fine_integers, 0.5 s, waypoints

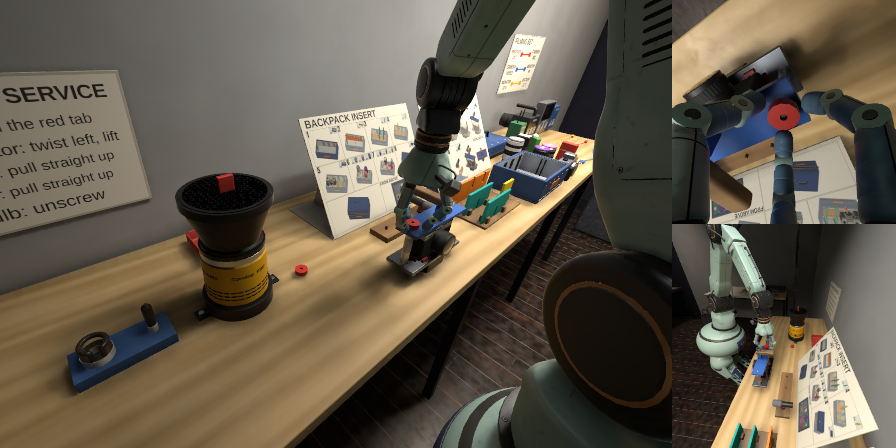R 305 -208 959, 0 1 -100, 86 50 0, 36, tips 0 -26 146, 22 13 146, -23 13 146. Base. Camera 35 284 1278, 59 -60 -53, -68 -73 7
30523,-20793,95930,-15623,-27212,-110,3584,0,-2620,14611,2205,1264,14602,-2277,1284,14641,0,0,0

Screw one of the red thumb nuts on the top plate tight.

30525,-20763,95873,-15636,-27209,-109,2471,0,-1940,14611,1725,952,14607,-1651,965,14651,1,2,0
